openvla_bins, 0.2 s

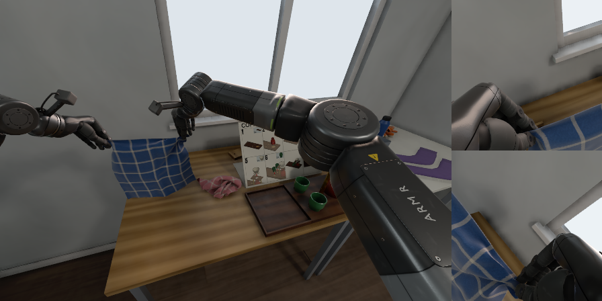R -151 -54 595, -6 74 67, -57 -58 59, 0, tips 15 42 124, 19 54 127, 4 51 126, -12 43 120, -27 49 109. L -374 -22 534, 36 63 69, 28 64 -72, 0, tips 13 -44 124, 22 -49 125, 3 -49 125, -12 -47 122, -28 -49 109. Base. Camera 1352, 1 -83 -55

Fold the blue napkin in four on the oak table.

128 118 132 128 133 134 0 128 128 128 128 128 128 128 128 128 128 128 128 128 128 128 126 118 133 128 128 128 0 128 128 128 128 128 128 128 128 128 128 128 128 128 128 128 128 128 128
